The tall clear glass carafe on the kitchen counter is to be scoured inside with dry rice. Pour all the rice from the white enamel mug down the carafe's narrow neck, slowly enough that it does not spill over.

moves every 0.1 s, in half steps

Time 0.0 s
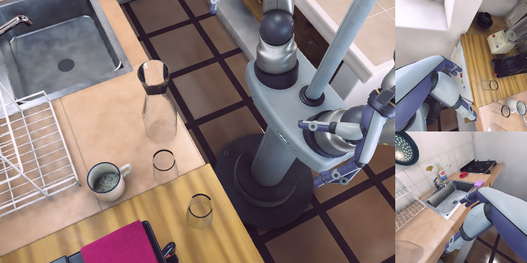C562 R504664440454569444428507569106t516488636i528615637m506616638r482616634 L564663327420559509466444575106t517512636i528385637m506384638r482384634

hold
L489502499
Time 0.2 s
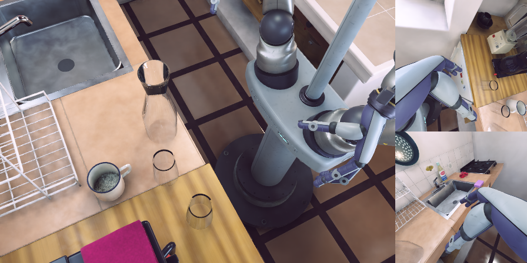C562 R504664440454569444428507569106t516488636i528615637m506616638r482616634 L564663327420559509466444575106t517512636i528385637m506384638r482384634

L472502498497502500500
L451502496494506500500
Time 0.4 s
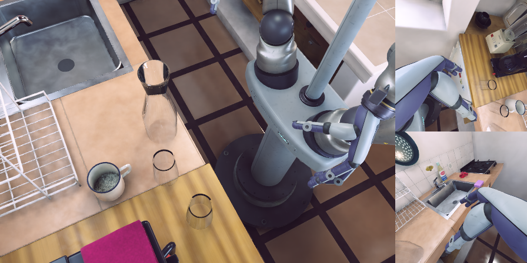C562 R504664440454569444428507569106t516488636i528615637m505616638r482616634 L560664327420559509467445577106t517512636i528385637m506384638r482384634

L431504494493508498500
L414508493490510498500
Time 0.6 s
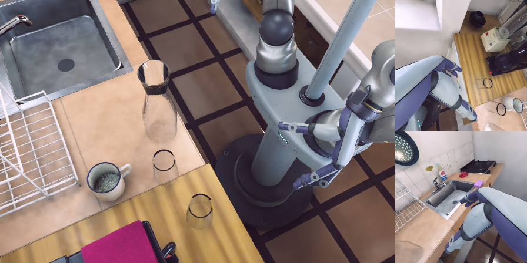C562 R504664440454569444428507569106t516488636i528615637m505616638r482616634 L551664326421561510469447579106t517512636i528385637m506384638r482384634

L406510493486512499500
L401510491486516499500
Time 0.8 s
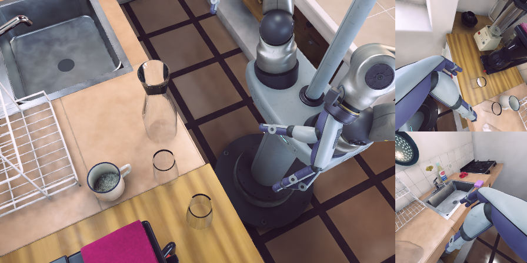C562 R504664440453569445428507569106t516488636i528615637m505616638r482616634 L541666325422562511473452583106t517512636i528385637m506384638r482384634

L400512490483518499500
L402512488483518499500
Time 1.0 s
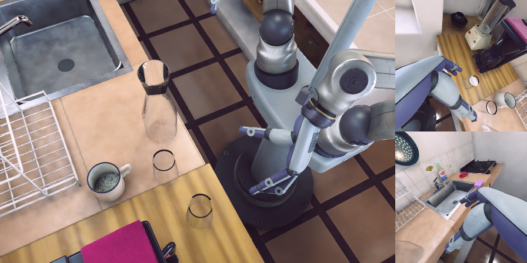C562 R504664440453569445428507569106t516488636i528615637m506616638r482616634 L530667324424563513479457588106t517512636i528385637m506384638r482384634

L400514490483518499500
L397516490480518499500
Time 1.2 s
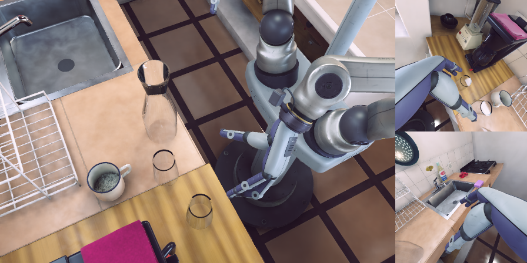C562 R504664440453569445428506569106t516488636i528615637m505616638r482616634 L519669323425565514485463592106t517512636i528385637m505384638r482384634

L399518491477520499500
L399520491477522499500
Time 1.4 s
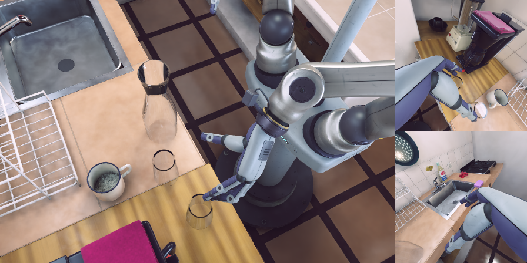C562 R504664440453569445428507569106t516488636i528615637m505616638r482616634 L508671322427567515492471595106t517512636i528385637m506384638r482384634

L403522493480522499500
L400524493479522497500
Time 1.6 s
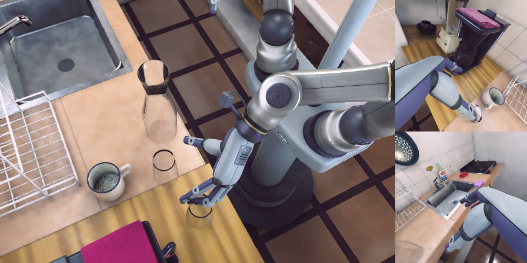C562 R504664440454569445428507569106t516488636i528615637m506616638r482616634 L497674321429569516500478597106t517512636i528385637m505384638r482384634

L401526494477522499500
L401532494477524499500
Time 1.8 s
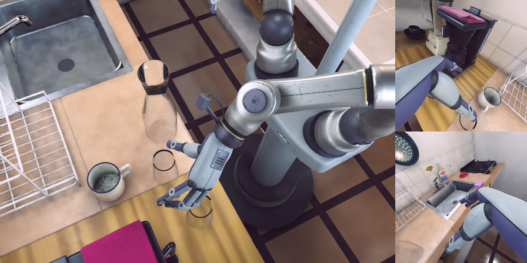C562 R504664440453569445428507569106t516488636i528615637m505616638r482616634 L487677321431571516509486599106t517512636i528385637m506384638r482384634

L404536497477524499500
L414538499480520499500
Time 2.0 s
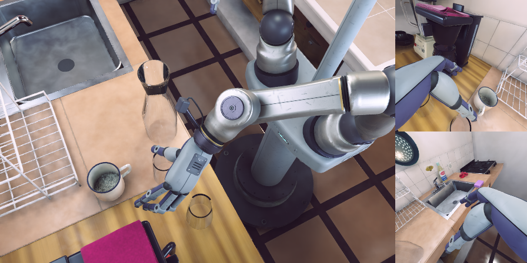C562 R504664440454569444428507569106t516488636i528615637m506616638r482616634 L477682320434573516517494598106t517512636i528385637m505384638r482384634

L426538501484516500500
L445534504490510501500
